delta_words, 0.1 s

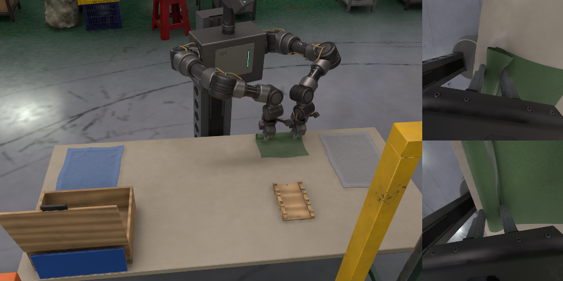R 285 1231 1564, -4 95 32, 10 32 -94, 31. L 429 1232 1579, -3 95 32, 10 32 -94, 31. Base. Camera 1259, 1 63 78, 100 -1 0

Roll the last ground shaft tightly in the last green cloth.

R near 3 tipaway 0 close 10 L left 1 near 3 close 10 B500500500
